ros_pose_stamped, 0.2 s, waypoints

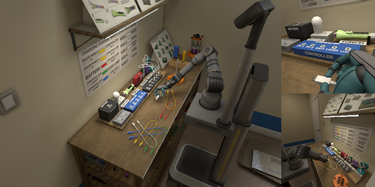R 439 38 59, -11 79 -61, 99 14 0, 4, tips 14 27 91, 16 48 92, 5 39 54. Base. Camera -11 1175 1002, 37 -71 -60, -88 -47 0
pose: {position: {x: 0.4386, y: 0.0379, z: 0.0589}, orientation: {x: -0.589, y: -0.675, z: -0.292, w: 0.335}}
gripper: {position: 0.0036}
thumb: {thumb_x: 0.0141, thumb_y: 0.0273, thumb_z: 0.0906}
index: {index_x: 0.0162, index_y: 0.0481, index_z: 0.0925}
middle: {middle_x: 0.0053, middle_y: 0.0389, middle_z: 0.0544}
base: {forward: 0.0000, left: 0.0000, turn_left: 0.000}

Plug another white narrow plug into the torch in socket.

pose: {position: {x: 0.4387, y: 0.0378, z: 0.0608}, orientation: {x: -0.588, y: -0.675, z: -0.292, w: 0.336}}
gripper: {position: 0.0000}
thumb: {thumb_x: 0.0160, thumb_y: 0.0350, thumb_z: 0.0876}
index: {index_x: 0.0162, index_y: 0.0411, index_z: 0.0885}
middle: {middle_x: 0.0054, middle_y: 0.0379, middle_z: 0.0529}
base: {forward: 0.0000, left: -0.0002, turn_left: 0.000}
